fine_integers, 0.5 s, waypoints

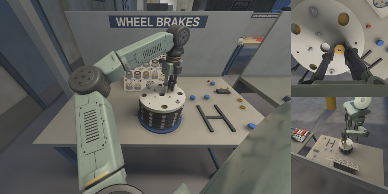R 537 -409 186, 0 0 -100, 1 -100 0, 27. Base. Head -34 40. Camera 226 -48 508, 63 -43 -64, -56 -83 0
53707,-40912,18593,-31410,-139,42,2718,0,0,0,-5991,6987

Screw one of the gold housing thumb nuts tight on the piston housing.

53835,-40897,18478,-27363,15465,12,2135,-4,13,2,-5979,6987
